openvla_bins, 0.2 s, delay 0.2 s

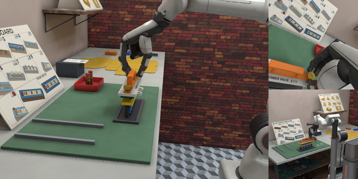R 2 -65 991, -4 96 29, -90 -16 40, 18, tips 21 46 176, 34 87 178, 9 86 177, -14 58 82, -30 58 75. Base. Camera 368, 4 -95 -30

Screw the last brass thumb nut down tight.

128 128 128 125 182 145 7 128 127 128 128 128 128 128 128 128 127 129 127 128 128 128 128 128 128
